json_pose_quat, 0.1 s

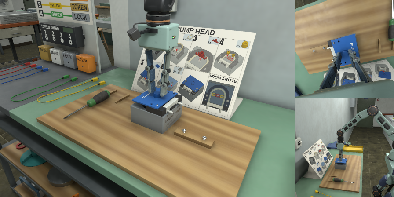R 563 -62 930, 1 -1 -100, 0 100 -1, 29. Base. Camera 65 -375 1191, 73 51 -45, 57 -82 0
{"arm": {"position": [0.563, -0.062, 0.930], "rotation": [0.004, -0.001, 1.000, -0.006], "gripper": 0.029}, "base": [0.000, 0.000, 0.000]}

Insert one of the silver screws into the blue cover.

{"arm": {"position": [0.562, -0.073, 0.943], "gripper": 0.024}}
